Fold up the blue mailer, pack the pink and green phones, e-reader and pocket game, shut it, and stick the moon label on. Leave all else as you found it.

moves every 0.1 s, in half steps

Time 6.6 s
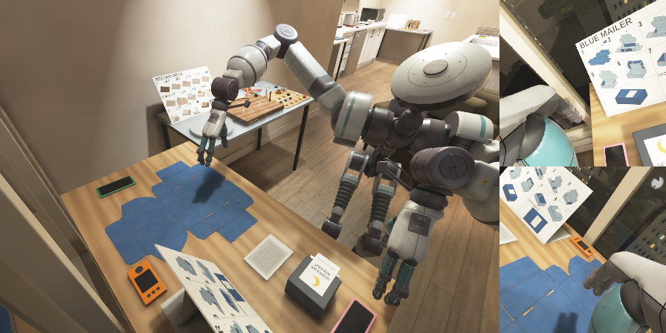C538 R476638442500600500454500411119t521486652i530630654m506630655e546556558 L588629319501600500546500589119t522514652i530370654m506370654e708599309

hold
R500496500 L500496500
R500488500e496504509 L500486500e491516499
R500476500e493502514 L500474500e486522500
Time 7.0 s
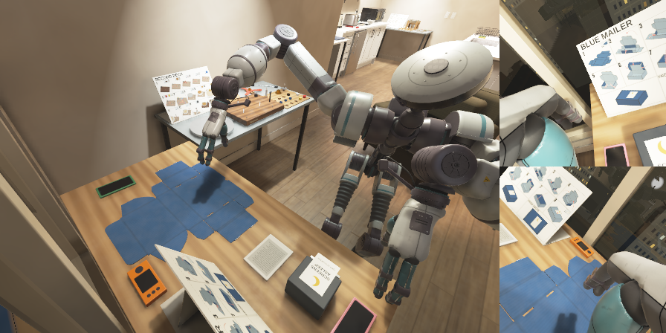C538 R476636442500600499455499411119t521486652i530630654m506630655e546556558 L588626319500600500546500589119t522514652i530370654m506370654e708600309

R499466502e493492514 L502466501e486514503
R502458501e494484513 L502458501e487502505
R502448501e495480514 L499450502e484492506
R500446500499500502500e495476511 L500448500e484486506
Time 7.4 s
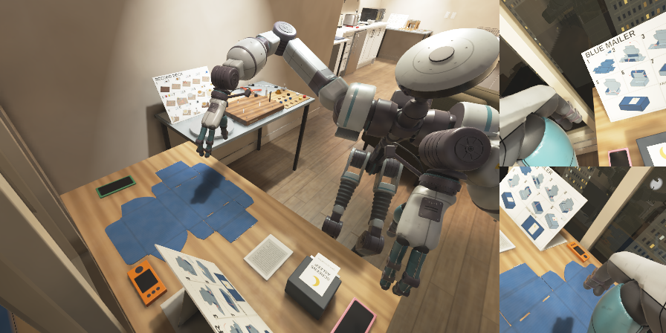C538 R476626442500600499454499411119t521486652i530630654m506630655e545554561 L588616319500600500546500589119t522514652i530370654m506370654e705601309

R498450499e494472508 L500450500e488482506
R498456499e494470505 L500454500497500501500e491478506
R500458500e495470504 L500458500e493476507
R500456500e497470505 L500458500e493476507
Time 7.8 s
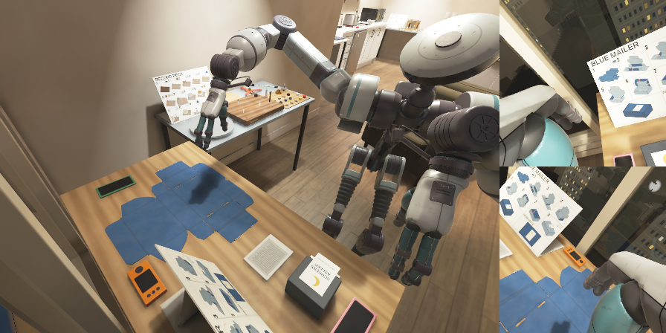C538 R476617442499600499455499411119t521486652i530630654m506630655e544548563 L588607319500600499546501589119t522514652i530370654m506370654e703597311

R500456500e497470505 L500458500e493476507
R500460500e495472504 L500460500e494474505
R500462500e495472504 L500462500e494476505
R500460500e495472504 L500460500e493474507
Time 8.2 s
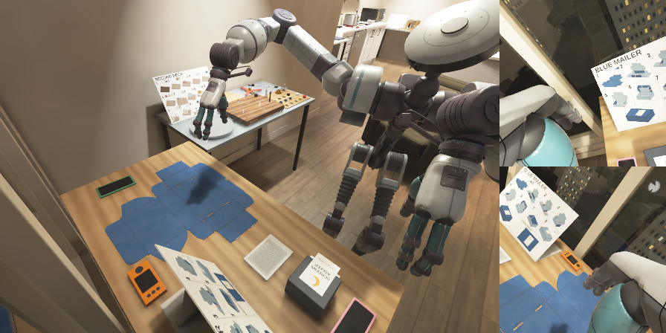C538 R476608442499600499455499411119t521486652i530630654m506630655e543542564 L588598319500600499546501589119t522514652i530370654m506370654e701591312

R500460500e494470505 L500460500e493474507
R500456500e494468505 L500454500e493470507
R500454500e497466505 L500454500e494470508
R500460500e495468504 L500460500e494472508
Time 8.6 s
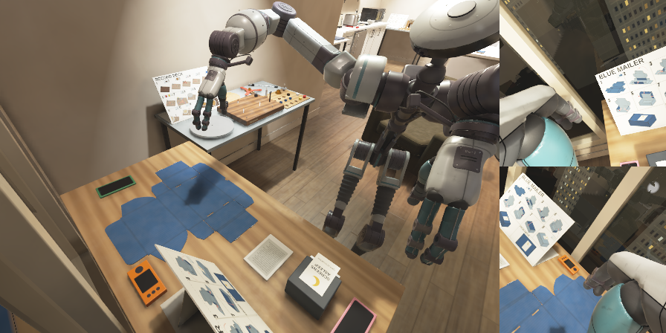C538 R476599442499600499454499411119t521486652i530630654m506630655e542535565 L588588319500600499546501589119t522514652i530370654m506370654e700585314

R500462500e494470505 L500462500e496474509
R500458500e494468505 L500458500e495472511
R500458500e494466505 L500458500e494474513
R500460500e492466504 L500462500e493478514
